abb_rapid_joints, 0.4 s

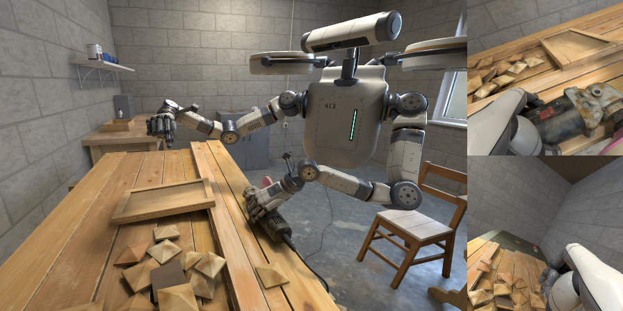R joints 31 54 22 66 102 -84 -49, 488 -410 1141, 43 49 -76, 69 38 62, 0, tips 21 44 80, 17 48 124, 6 44 74, -10 40 66, -22 39 60. L joints 30 6 -64 101 30 -66 35, 312 -174 897, -26 -26 -93, -73 69 1, 59, tips 15 -7 125, 20 -82 125, 4 -82 125, -13 -80 122, -28 -96 107. Torso joints 640. Camera 926 92 1317, -81 -50 -31, -53 85 0
T_ROB_R: MoveAbsJ [30.9,53.5,21.5,66.2,102.0,-83.9,-49.4], vmax, fine, tool0;
T_ROB_R: g_MoveTo 0.0;
T_ROB_R: Set_thumb [21.2,44.1,80.3];
T_ROB_R: Set_index [17.4,48.3,124.3];
T_ROB_R: Set_middle [6.0,43.7,74.4];
T_ROB_R: Set_ring [-10.1,40.4,66.2];
T_ROB_R: Set_little [-22.3,39.0,59.7];
T_ROB_L: MoveAbsJ [29.9,5.9,-64.2,101.5,30.3,-66.0,34.6], vmax, fine, tool0;
T_ROB_L: g_MoveTo 59.3;
T_ROB_L: Set_thumb [14.7,-7.2,124.7];
T_ROB_L: Set_index [20.1,-81.5,125.4];
T_ROB_L: Set_middle [3.6,-81.6,125.2];
T_ROB_L: Set_ring [-13.1,-80.4,121.5];
T_ROB_L: Set_little [-27.5,-95.7,106.7];
Set_torso [640.1];

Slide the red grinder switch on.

T_ROB_R: MoveAbsJ [29.5,53.1,22.3,68.5,102.3,-83.9,-48.8], vmax, fine, tool0;
T_ROB_R: Set_thumb [21.4,44.0,80.2];
T_ROB_R: Set_index [17.4,48.2,124.3];
T_ROB_R: Set_middle [6.0,43.7,74.3];
T_ROB_R: Set_ring [-10.1,40.6,66.3];
T_ROB_R: Set_little [-21.5,38.7,60.2];
T_ROB_L: MoveAbsJ [32.4,6.9,-58.8,111.3,30.9,-75.8,41.6], vmax, fine, tool0;
T_ROB_L: g_MoveTo 44.7;
T_ROB_L: Set_thumb [17.3,-44.1,117.7];
T_ROB_L: Set_index [20.5,-63.4,122.9];
T_ROB_L: Set_middle [4.2,-72.6,123.3];
T_ROB_L: Set_ring [-12.5,-75.2,120.7];
T_ROB_L: Set_little [-27.3,-94.0,107.6];
Set_torso [641.0];
